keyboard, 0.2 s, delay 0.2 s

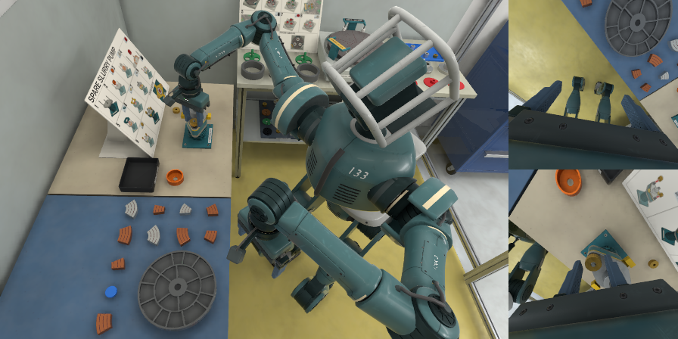R -151 745 783, 1 100 0, -88 1 47, 41. L 61 642 272, 0 100 0, -61 0 79, 110. Base. Camera 889, 6 79 61, 100 -8 0

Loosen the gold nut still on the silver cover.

R> x41
